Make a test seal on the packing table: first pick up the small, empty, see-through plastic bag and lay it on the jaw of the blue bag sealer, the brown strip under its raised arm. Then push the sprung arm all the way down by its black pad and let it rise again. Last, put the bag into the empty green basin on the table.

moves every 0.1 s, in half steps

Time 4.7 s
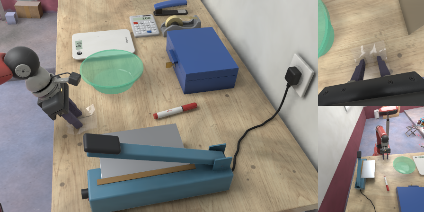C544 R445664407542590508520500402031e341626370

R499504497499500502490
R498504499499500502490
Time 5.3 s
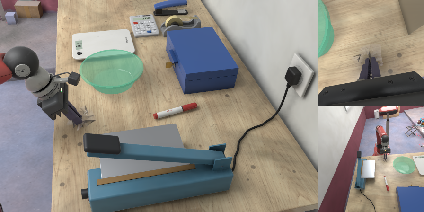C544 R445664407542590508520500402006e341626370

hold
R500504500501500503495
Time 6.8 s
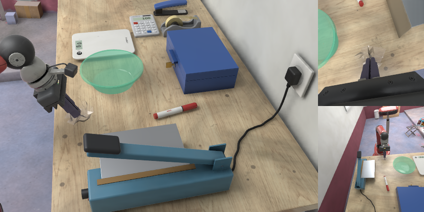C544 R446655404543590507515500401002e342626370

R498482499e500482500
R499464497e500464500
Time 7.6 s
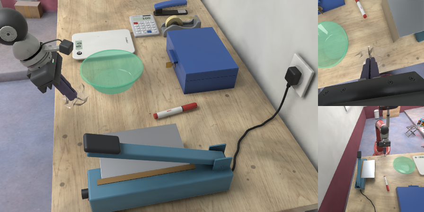C544 R446640405543590507515500401002e342611370

hold
hold
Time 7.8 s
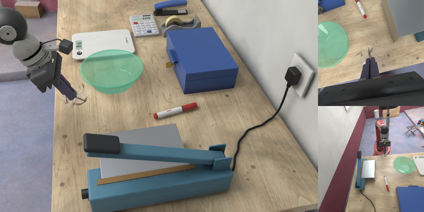C544 R445639405543590507515500401002e342610370

R499498497
hold
R500498496500502500500
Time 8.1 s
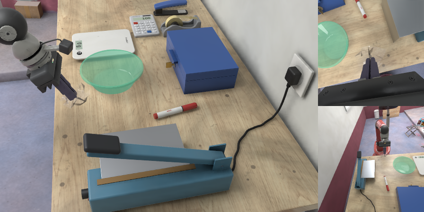C544 R445639405543590507515500401002e342610370

R506498492499506497500
R513498484499512497500
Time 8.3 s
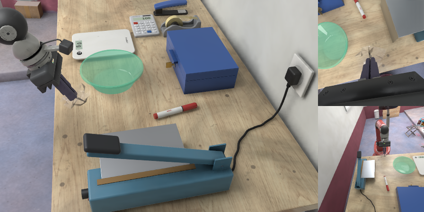C544 R446639404544590505513500401002e342610370

R524498469500520496500
R533498457499528493500
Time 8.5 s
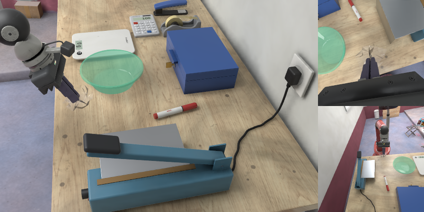C544 R449639401545589502506499400002e343610370

R540498451497534492500
R540500450497536492500
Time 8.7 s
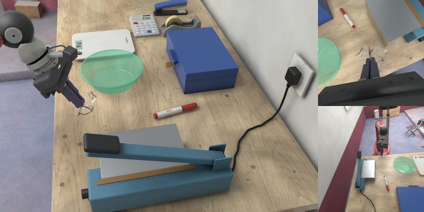C544 R453639396547588495493498400002e346611371

R541500448498536490500
R541498448498536490500
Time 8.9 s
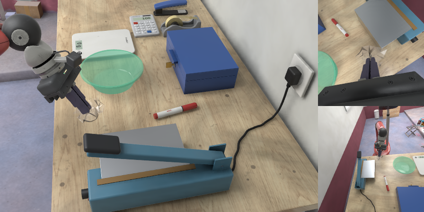C544 R457640391549586488480498402002e349611371

R541498448497536492500
R541498448497536492500
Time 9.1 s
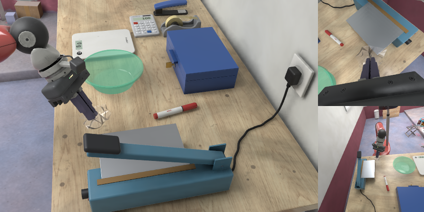C544 R462639385549585480467497406002e352613372

R539498447498538490500
R538498449498538490500
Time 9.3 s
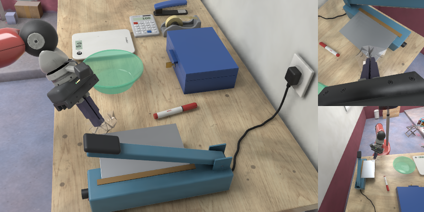C544 R467639379549583473454498411002e357614373

R538498449497536492500
R539500447497536492500
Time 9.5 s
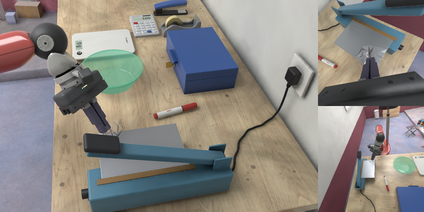C544 R470639375547582467445498417002e362616375

R541502443497534492500
R541506443497530492500
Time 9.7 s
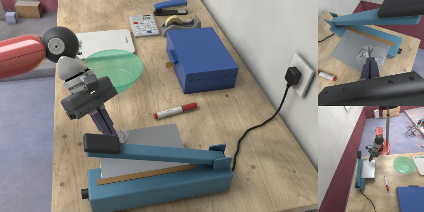C544 R475640368544580458432499427002e368619376

R542512440498526495500
R541518443499520497500
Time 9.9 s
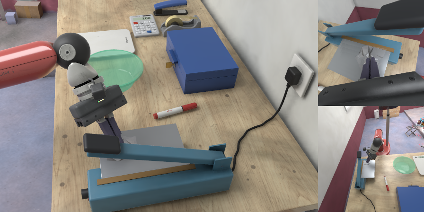C544 R480641362541578453425500434002e374623376

R532518455498512499500
R522516468498506499500
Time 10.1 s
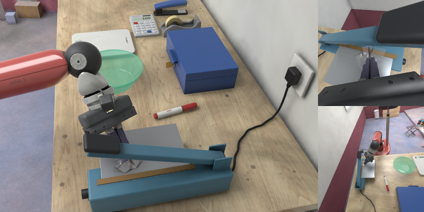C544 R484643357539578451421500438002e379626375

R512512481
R505506489501500498528
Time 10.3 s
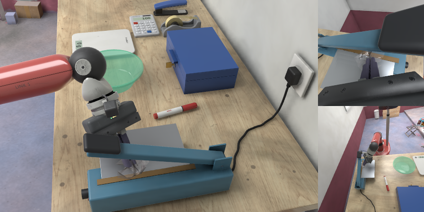C544 R486645355538578450421500439002e381627375

R500502496
R499500497500500500500
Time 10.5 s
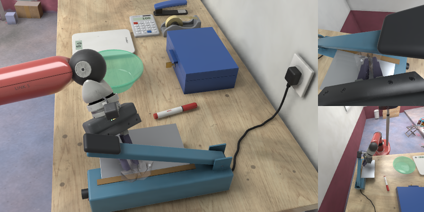C544 R486645354539578450421500439019e380627374

hold
hold
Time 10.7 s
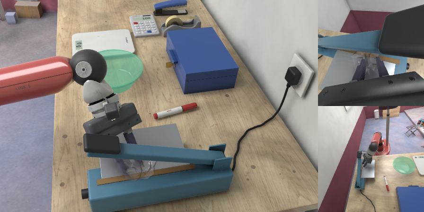C544 R486645354539578450421500439030e381627374

hold
R495490502
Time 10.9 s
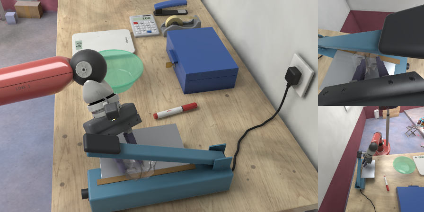C544 R486645354539578450421500439030e381627374

R491480507
R482462517500494500500
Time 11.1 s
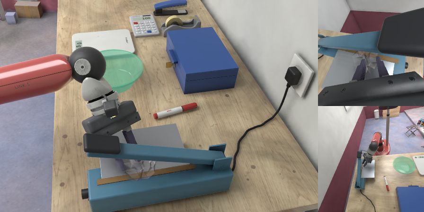C544 R485644355539578450421500439030e381627375

R475446524500486500470
R464430529500476500500
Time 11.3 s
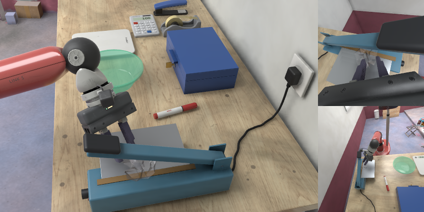C544 R484640357540578451423500436029e379626375

R463424528499470497500
R465420518498468495500
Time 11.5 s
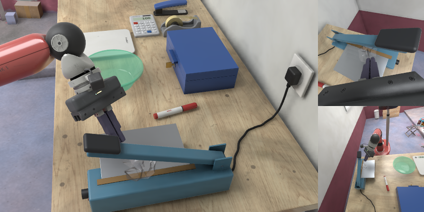C544 R479630361546577457432500427000e374622374

R472418504496466494500
R483420482495468491500
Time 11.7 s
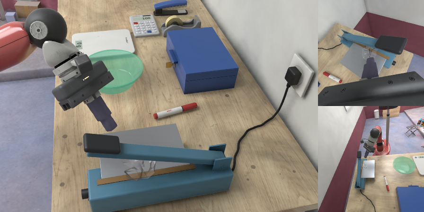C544 R476623362552576460439500421000e369620373

R491428464493474491500
R499450445495480491500
